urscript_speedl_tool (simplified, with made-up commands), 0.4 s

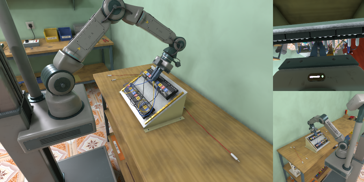R 92 411 746, -54 80 -25, 42 0 -91, 7. Base. Camera 564, 1 55 84, 100 -1 0

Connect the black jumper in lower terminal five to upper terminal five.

speedl(in_tool([0.000, -0.001, -0.002, 0.00, 0.00, 0.00]), a=5)
rq_move(215)
set_base([0.000, 0.000, 0.000])
